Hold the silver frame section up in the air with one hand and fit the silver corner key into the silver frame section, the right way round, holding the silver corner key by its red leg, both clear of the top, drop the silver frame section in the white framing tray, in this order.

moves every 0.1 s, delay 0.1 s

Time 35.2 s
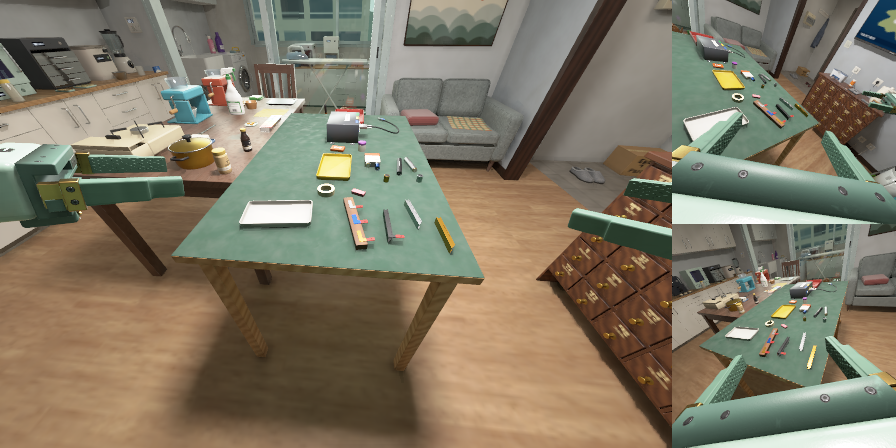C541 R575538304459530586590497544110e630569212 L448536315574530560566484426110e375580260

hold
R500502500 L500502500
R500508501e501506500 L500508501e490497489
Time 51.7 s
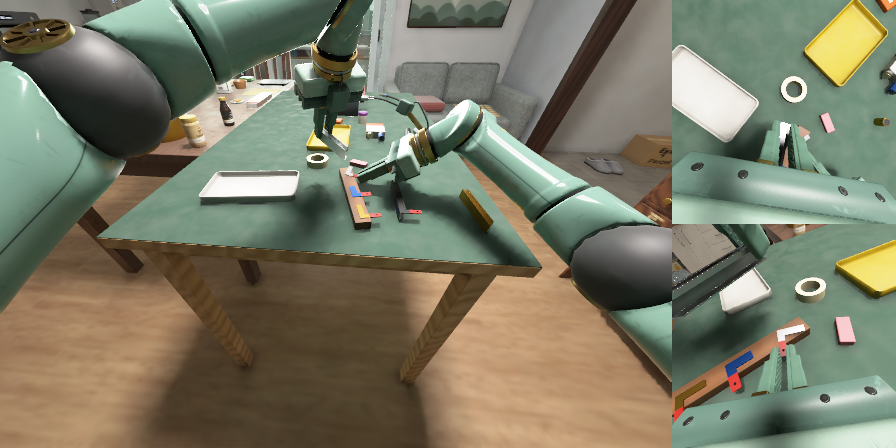C541 R514565367422558523529501596009e573543284 L493542371482591538590500543012e452510301

R503464485503496497500 L499470497504502500500
R501463475506494495500 L498469495506505500500
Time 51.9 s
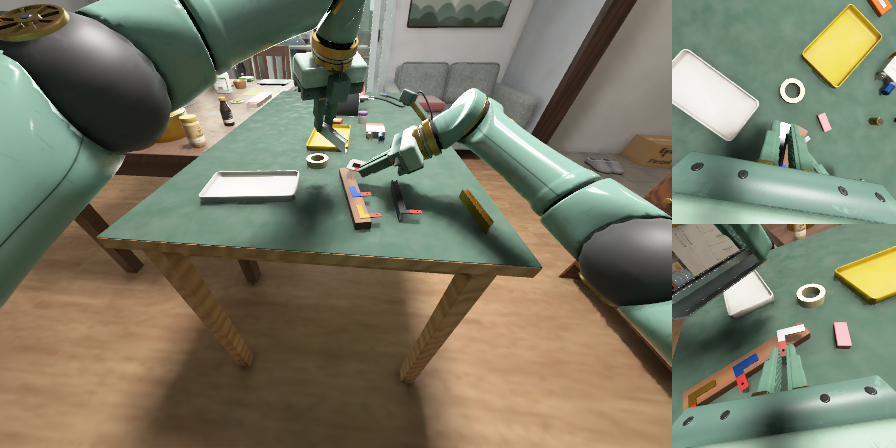C541 R515558365423559523528499596009e576540283 L493537371483590539591499542012e452507300

R499466466508491494500 L498474494508507500500
R497469461509489492500 L497478494510508499500
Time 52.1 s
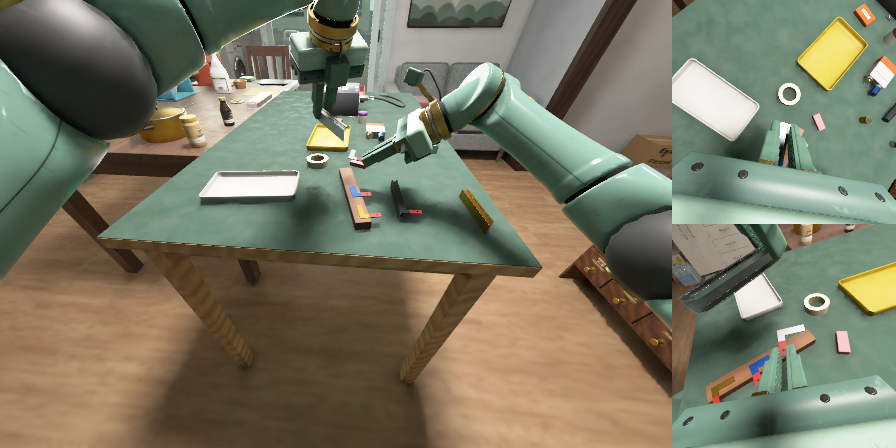C541 R515551359424561522523493597009e582537281 L493531371485588545593497538012e448504299

R496471460509489492500 L497481493510508499500
R496471459510489492500 L498483493510507499500
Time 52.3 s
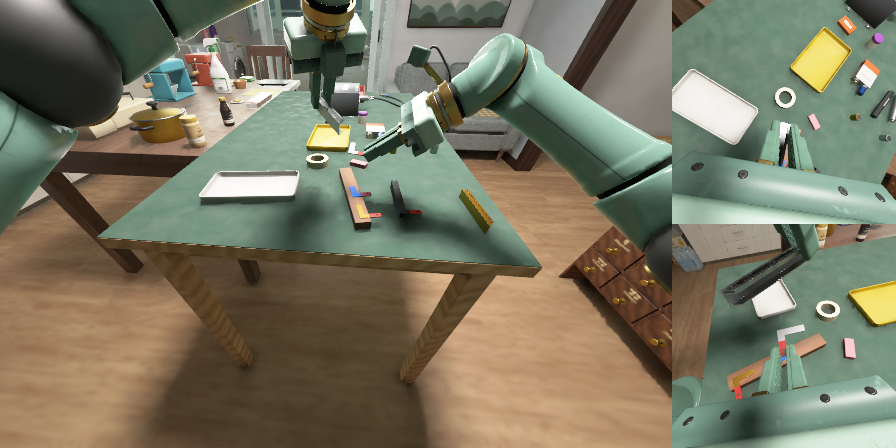C541 R514545351426564521515485598009e587534279 L492527369488584552595494532012e441502299

R496471458510488491500 L498483493510507500500
R496471459509488491500 L498484493510508500500
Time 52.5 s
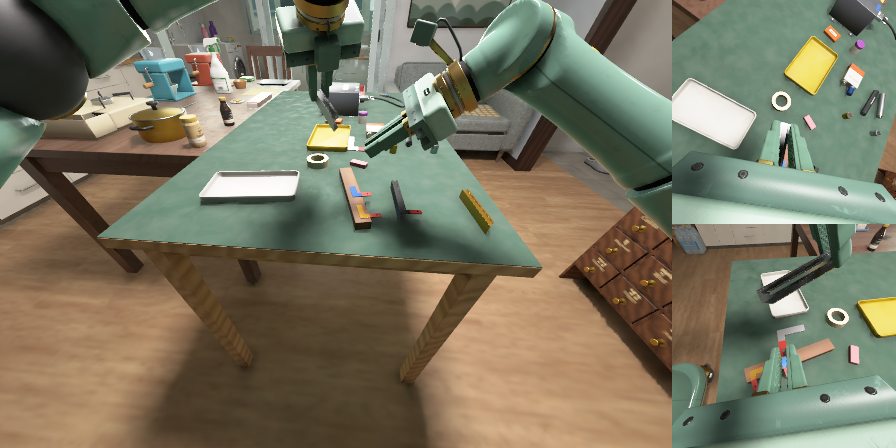C541 R513539343428567520506477597009e591531277 L492523368491580559596491526012e436502299

R494472461509489492500 L498484493510508500500
R487478470507491494500 L498486494509507500500
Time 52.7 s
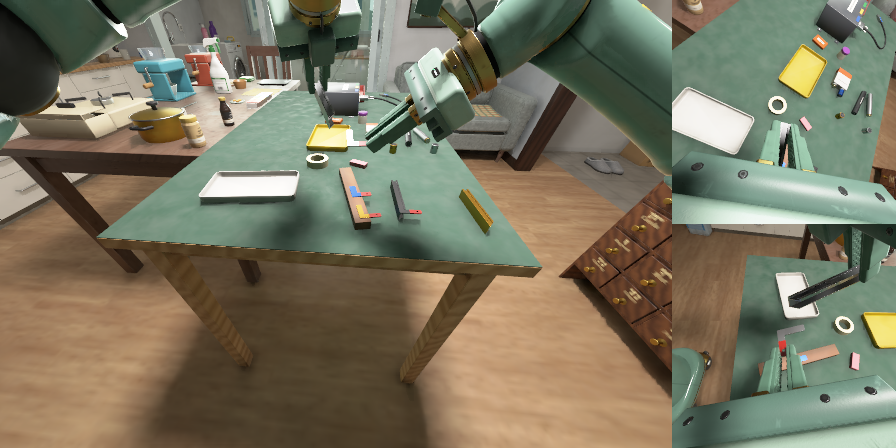C541 R512532334431570519496470595009e593526276 L491520367495576565598489519012e432501299

R481484481505493495500 L498488495507506500500
R480491492 L498491496505504499500
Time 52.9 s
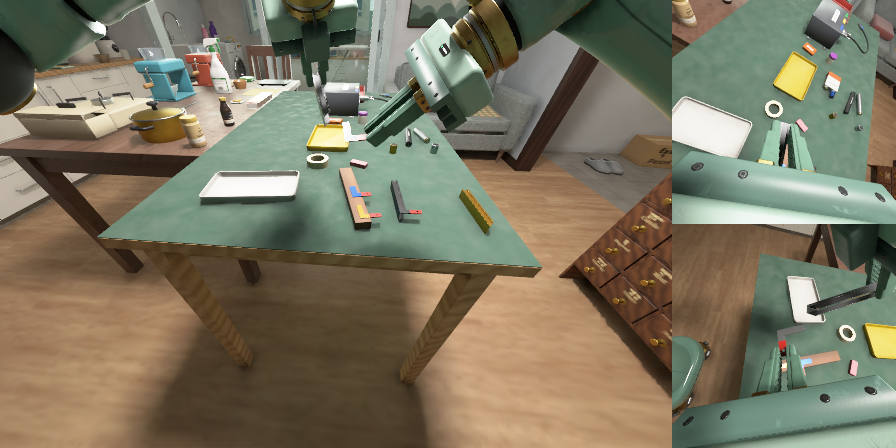C541 R509528329433572518489466593009e591523276 L491517366498571570598489514012e428501298

R485496499 L499494497503502499500
R493498501 L500497499502501500500
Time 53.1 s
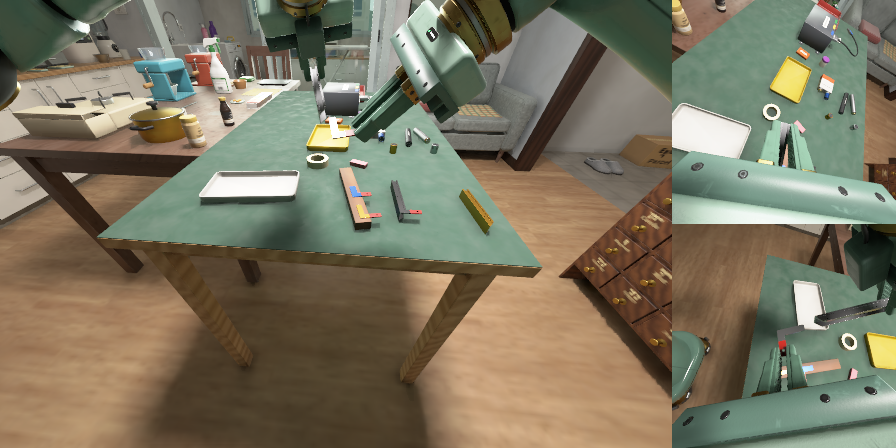C541 R505527328434573518487465593009e589522277 L491516365501569572599487511012e427501298

hold
L500499499
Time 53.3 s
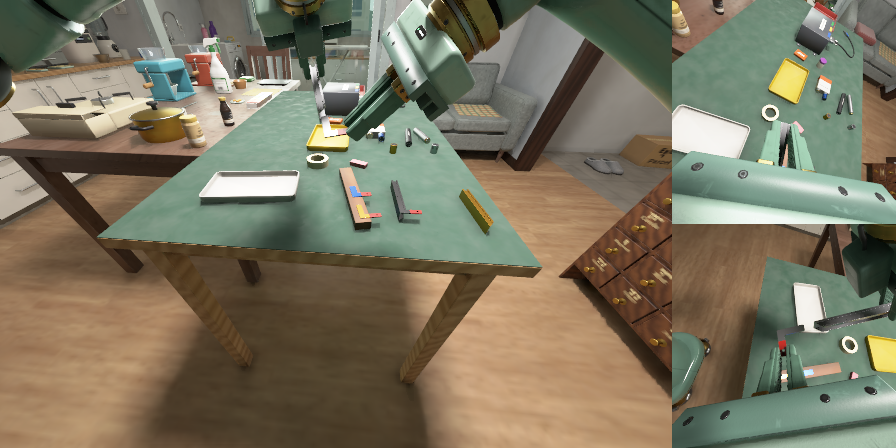C541 R504527328434573518487465593009e588521277 L491515365501568573599487510012e426501298

hold
hold
R500499502
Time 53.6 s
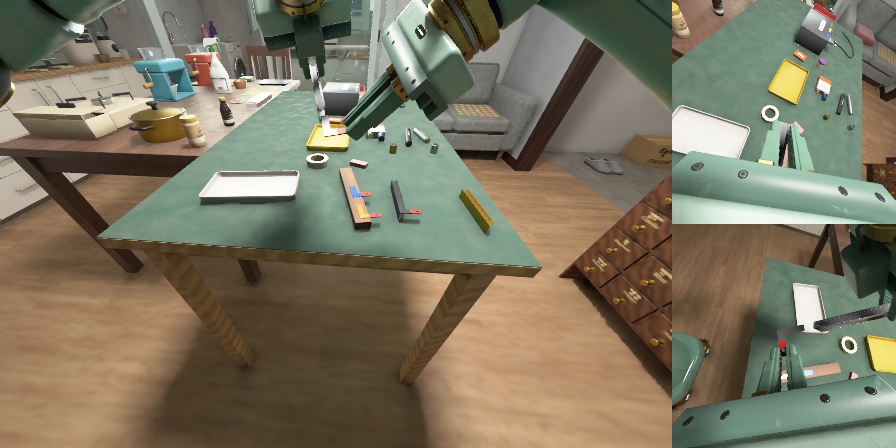C541 R504527328434573518487465593009e588521277 L491515365501568573599487510012e426501298

R499498505500499499500
R498498506
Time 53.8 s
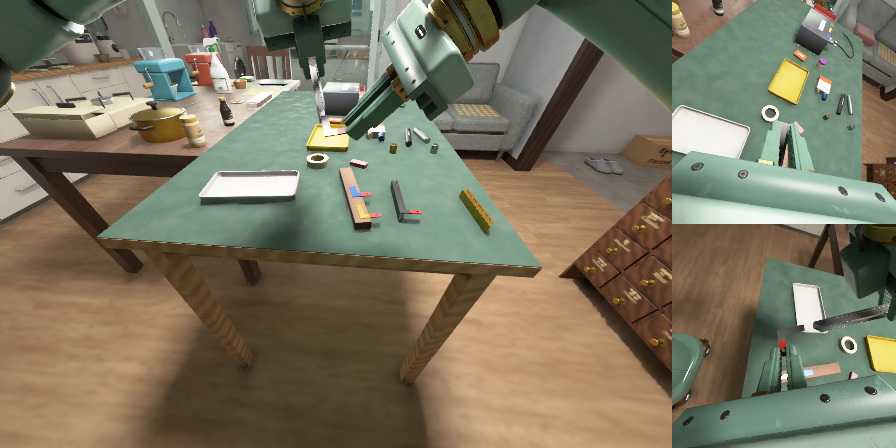C541 R504527329434573518487465593009e587521277 L491515365501568573599487510012e426501298

R498498506500500499500
R500498505
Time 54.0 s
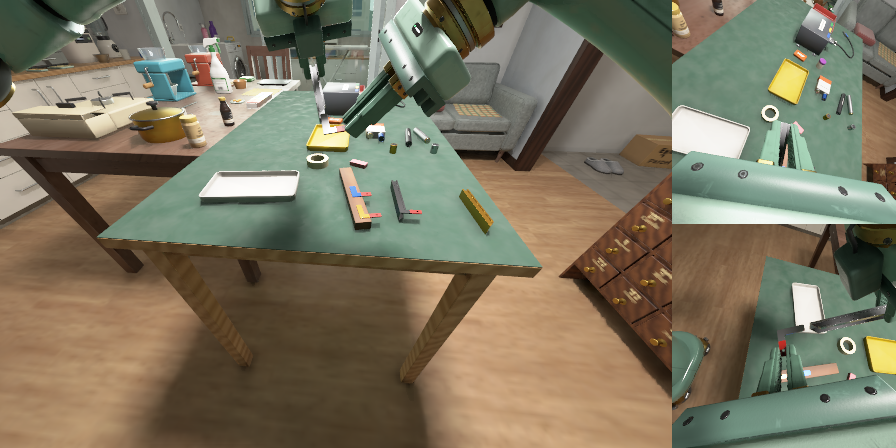C541 R504527331434574517486465593009e586520278 L491515365501568573599487510012e426501298

R500498503501500499500
hold
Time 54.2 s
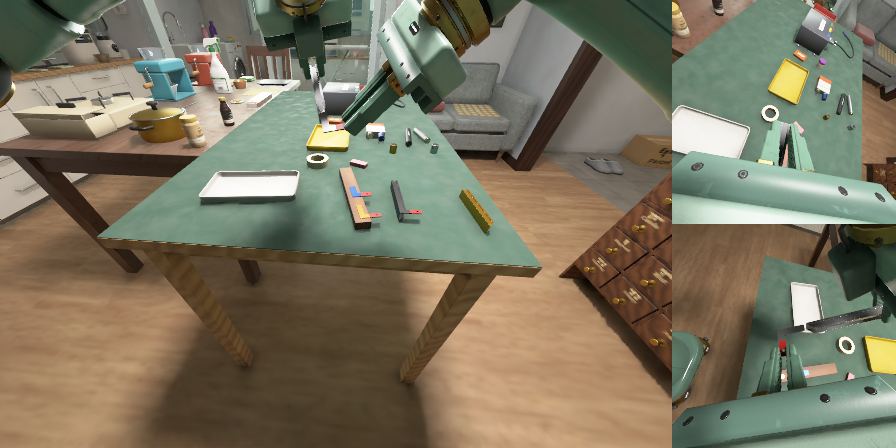C541 R504526332435574517486466593009e585520278 L491515365501568573599487510012e426501298

R499499500
hold
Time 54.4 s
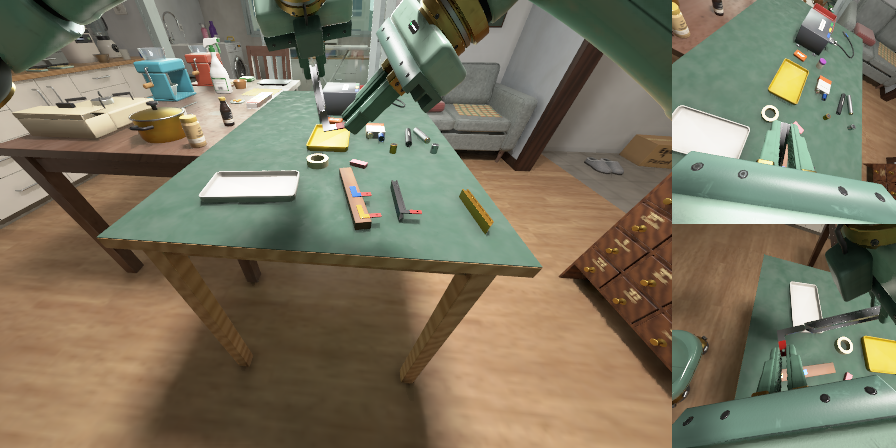C541 R504526332435574518485465592009e585519278 L491515365501568573599487510012e426501298

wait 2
R500499500
R500498502499500500500
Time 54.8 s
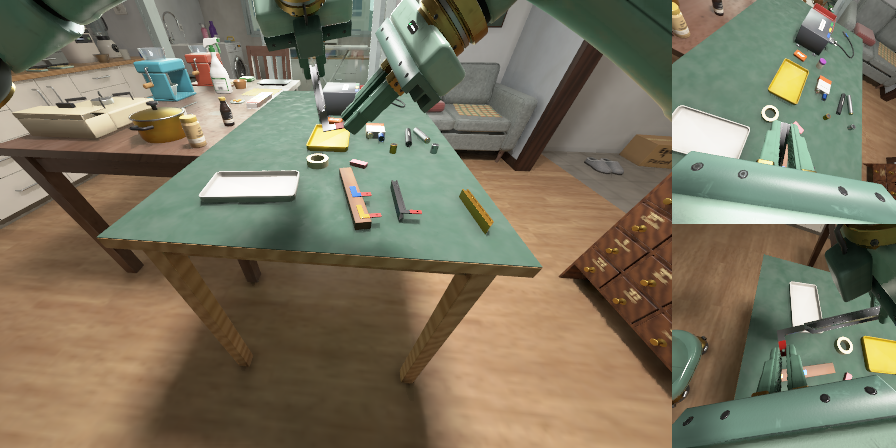C541 R504526332435574518485465592009e585519278 L491515365501568573599487510012e426501298

R499497504
R499497504
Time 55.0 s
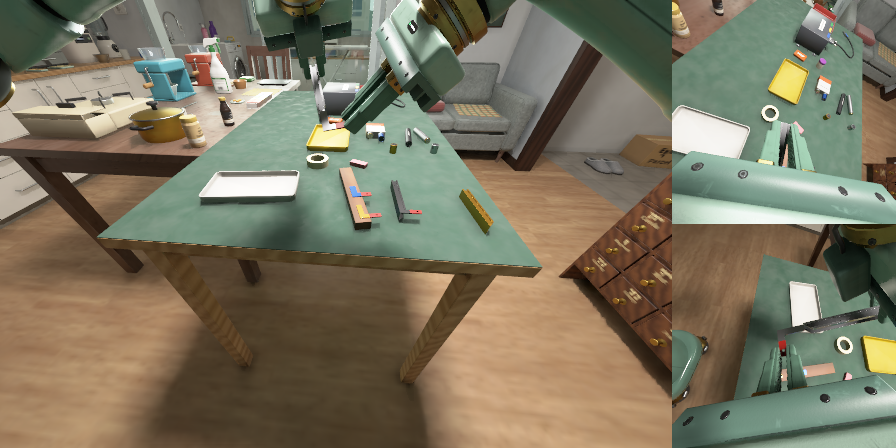C541 R504526333435574517485466593009e584519278 L491515365501568573599487510012e426501298

R500498504
R500500503
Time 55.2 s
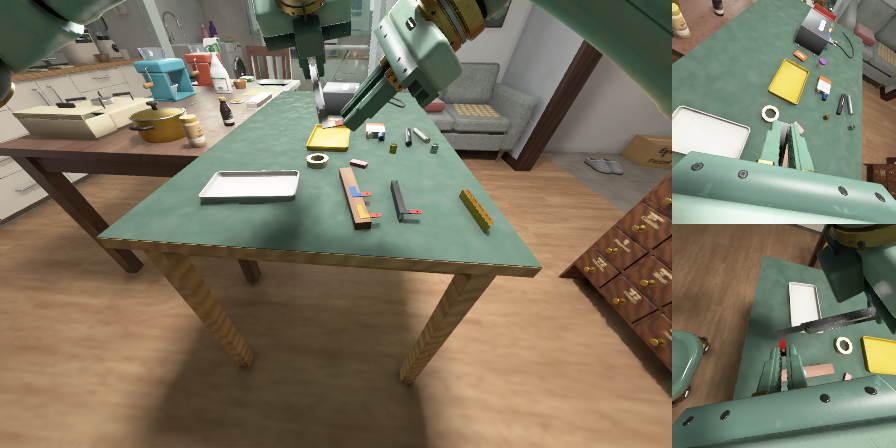C541 R504525334435574517485466593009e583518278 L491515365501568573599487510012e426501298

R499501501
R498501500
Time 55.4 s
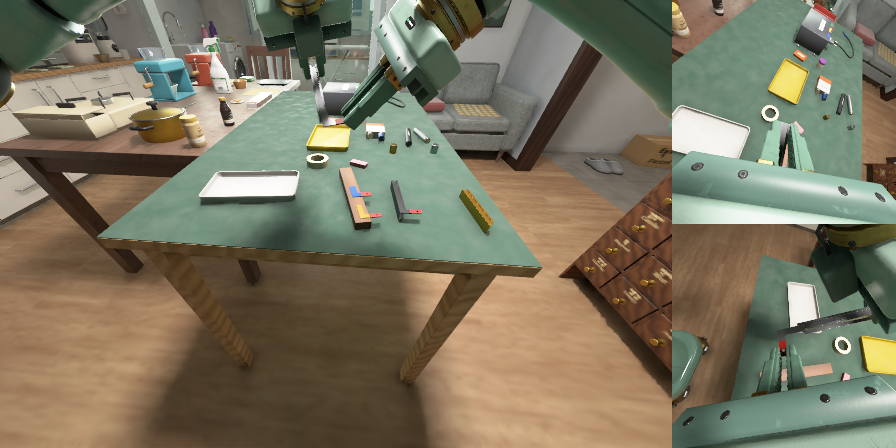C541 R504526335435574517485466593009e583519279 L491515365501568573599487510012e426501298

R497501499
R498500500
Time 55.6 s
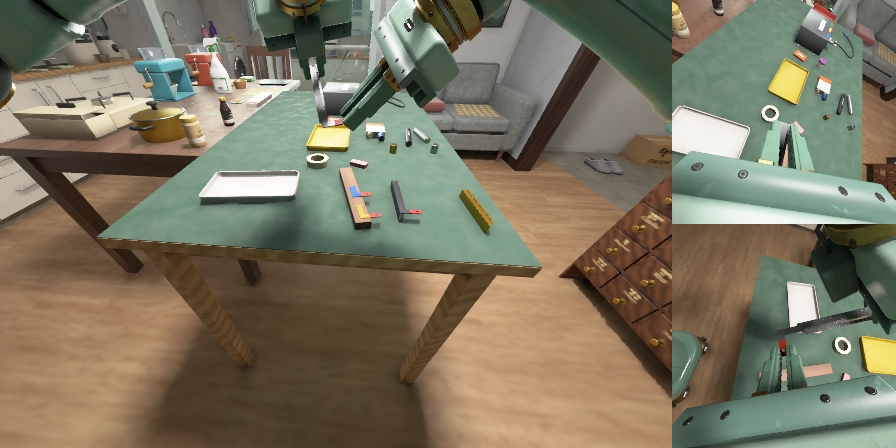C541 R503526335435574517485466593009e582519279 L491515365501568573599487510012e426501298

R499499500
R499498501
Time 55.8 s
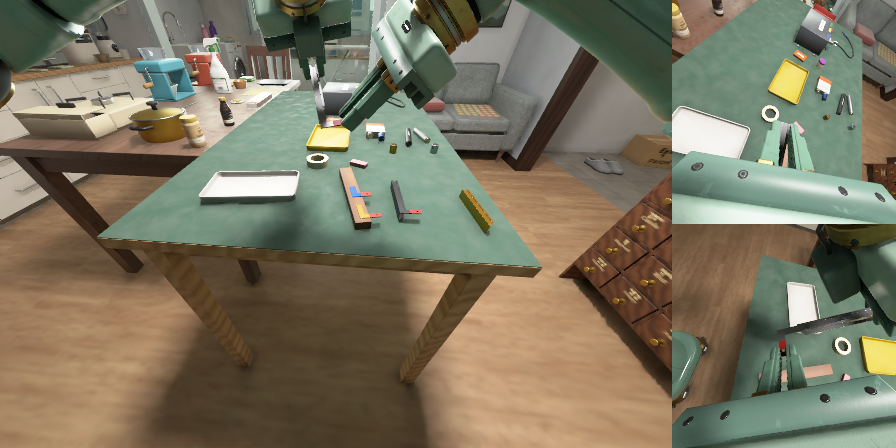C541 R503526335435574517485466593009e582519279 L491515365501568573599488510012e426501298

R499497503
R499497504500501501500
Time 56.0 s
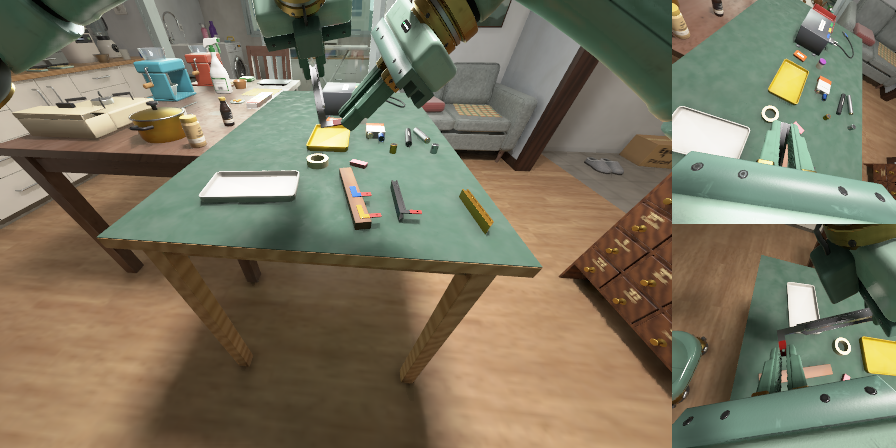C541 R503526336435574517485466593009e581518279 L491515365501568573599488510012e426501298

R500497504
R500496503501501500500
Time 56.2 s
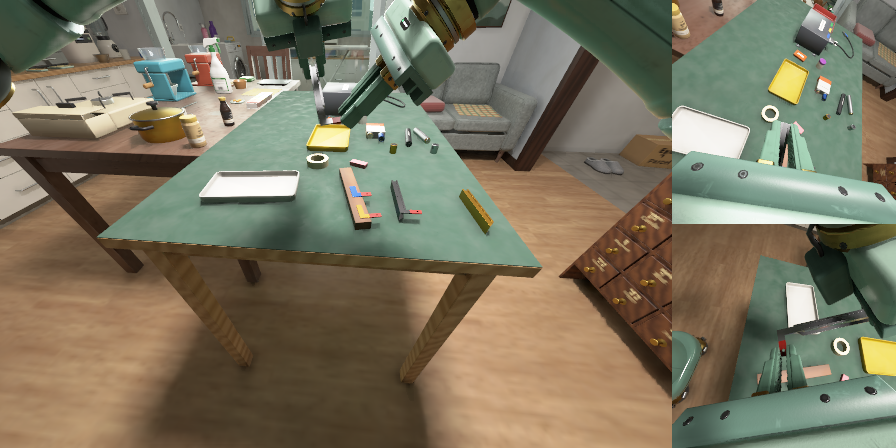C541 R503525337435574517486466593009e581518279 L491515365501568573599487510012e426501298

R499496503501502500500
R499496504
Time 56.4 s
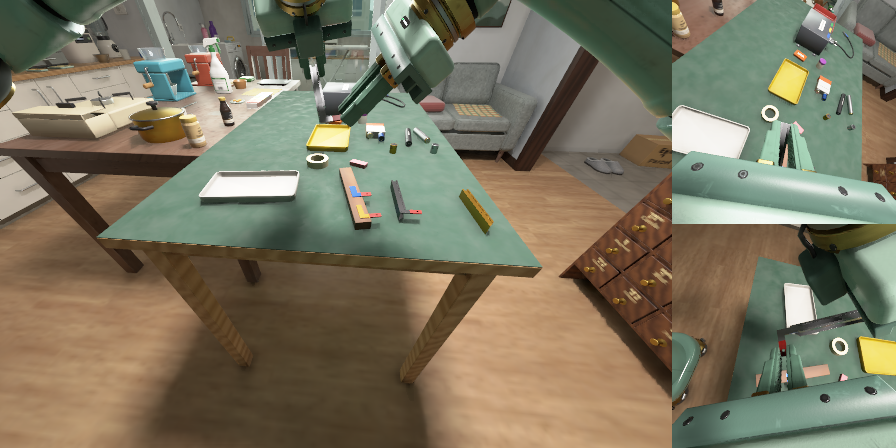C541 R503525337435574518487465593009e580518279 L491515365501568573599487510012e426501298

R499497505
R499497505
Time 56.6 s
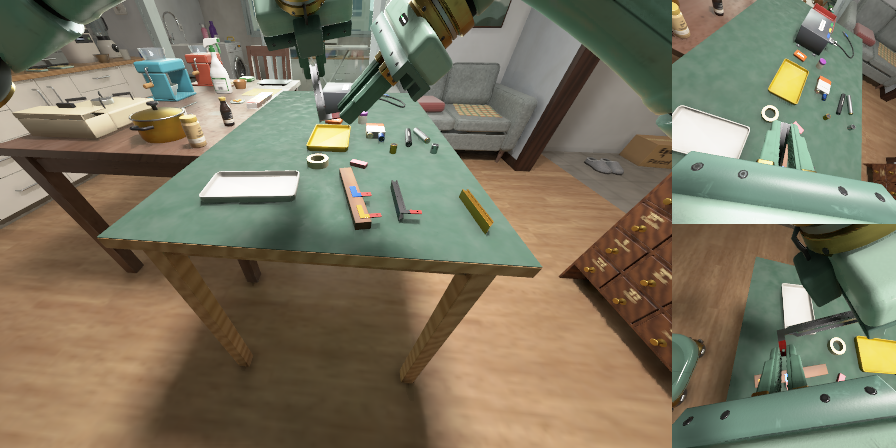C541 R502524339435574519488465593009e579517279 L491515365501568573599487510012e426501298

R499497504
R499496504
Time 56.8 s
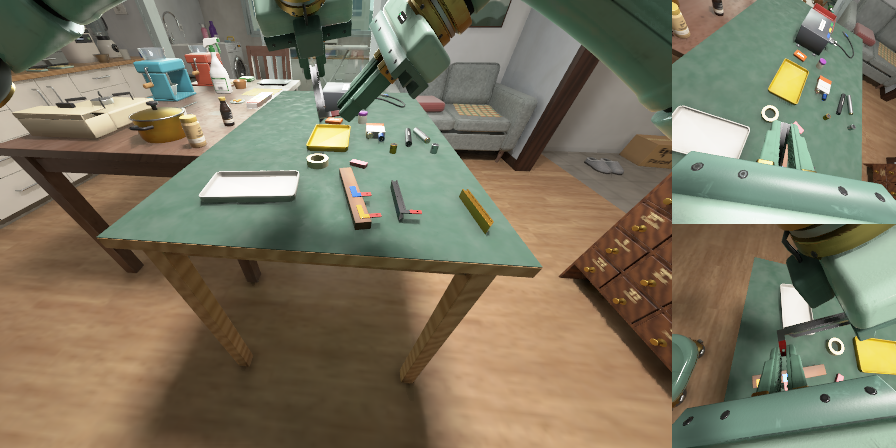C541 R502524340435574519487466593009e578517279 L491515365501568573599487510012e426501298

R499496505
R499497505
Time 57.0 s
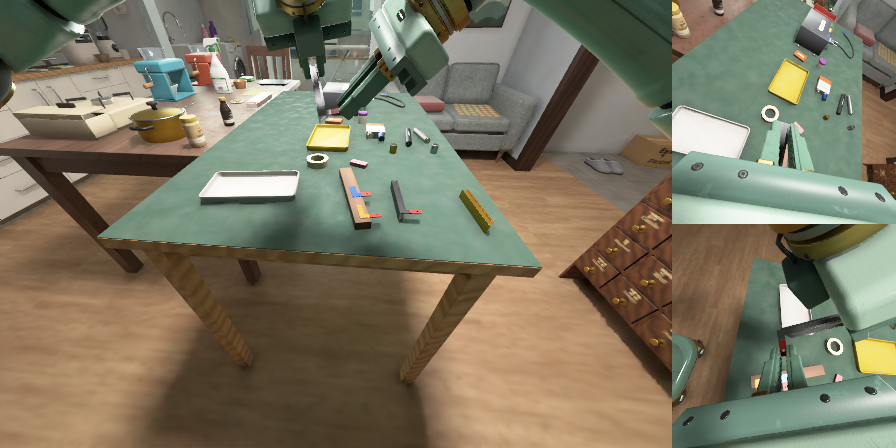C541 R502523341435574519488466593009e576516280 L491515365501568573599487510012e426501298

R499497504
R499497504
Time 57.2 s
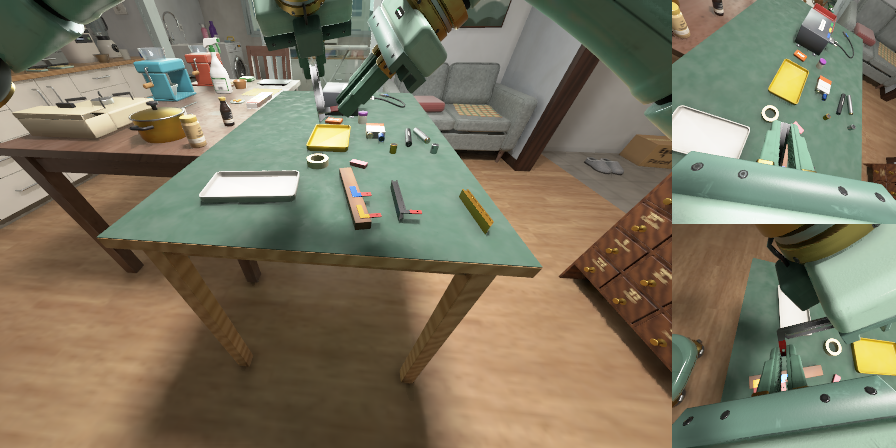C541 R502523342435574519488466593009e575516280 L491515365501568573599487510012e426501298

R499497503
hold
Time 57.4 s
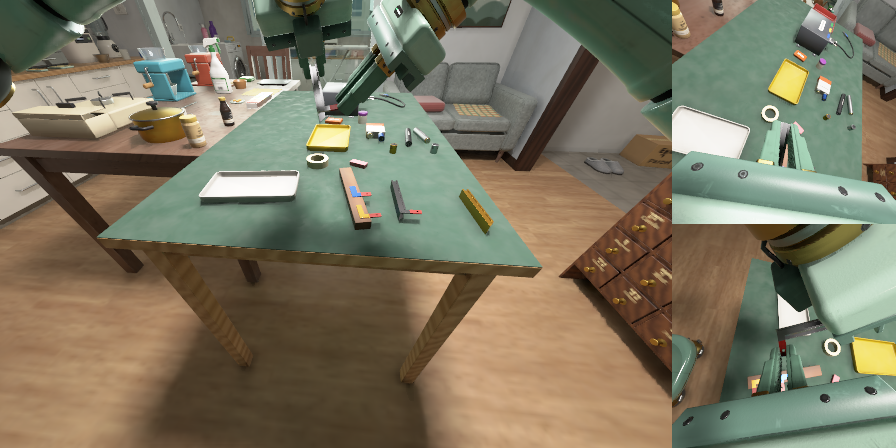C541 R502523342435574518487466593009e574515280 L491515366501568573599487510012e426501298

hold
hold
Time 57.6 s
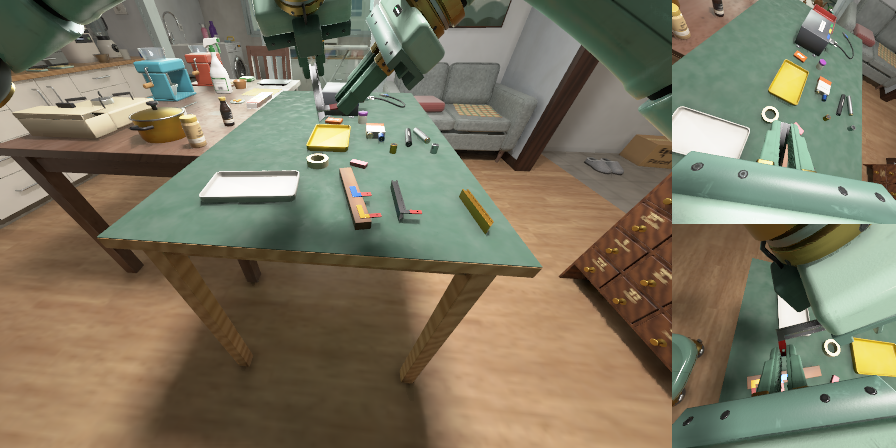C541 R502523343435574518487466593009e574515280 L491515366501568573599487510012e426501298

R500498501501500501515
hold
hold
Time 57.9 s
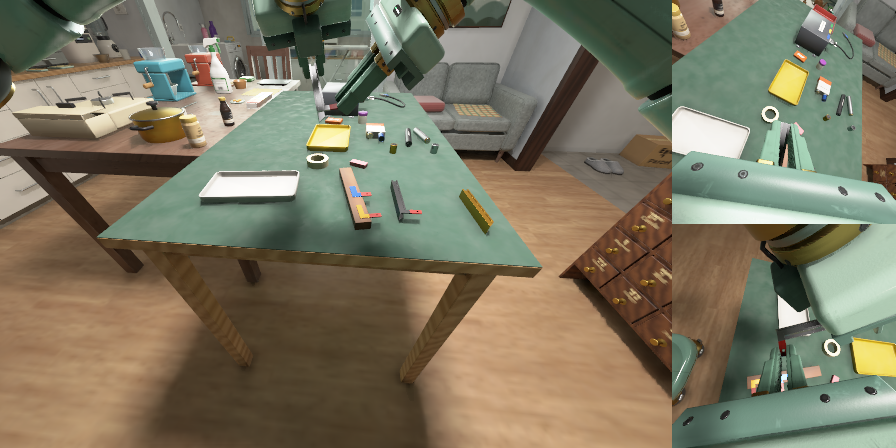C541 R502523343435574518487465593024e574515280 L491515365501568573599487510012e426501298

R500499499500501500500
R502497499
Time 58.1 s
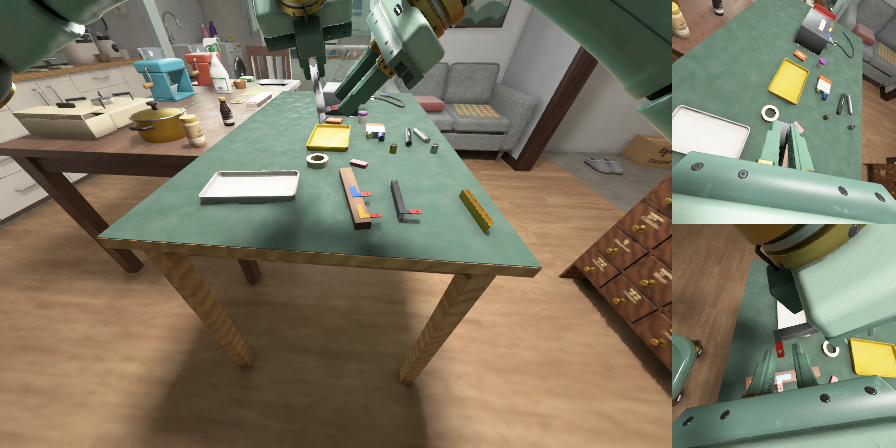C541 R502523343435573518487465593024e574515280 L491515365501568573599487510012e426501298

R506493498
R513488496499500501500
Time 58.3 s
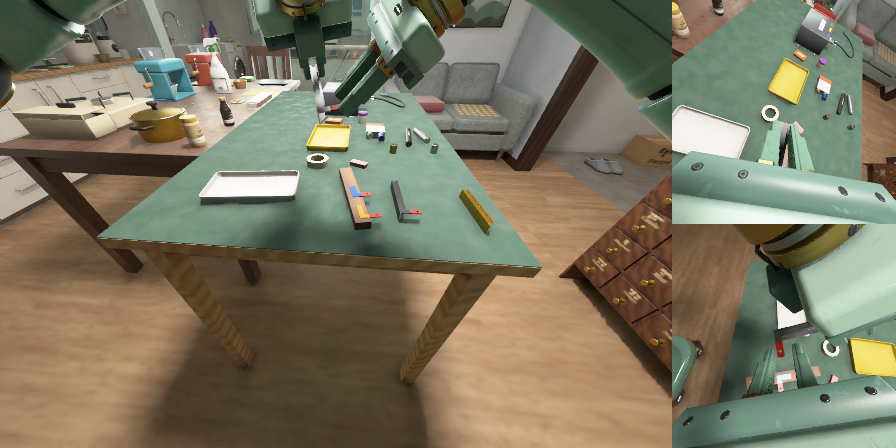C541 R502522343435574519487465593024e575514280 L491515365501568573599487510012e426501298

R522484493496499502500
R527489493493498503536 L500500499500501500500
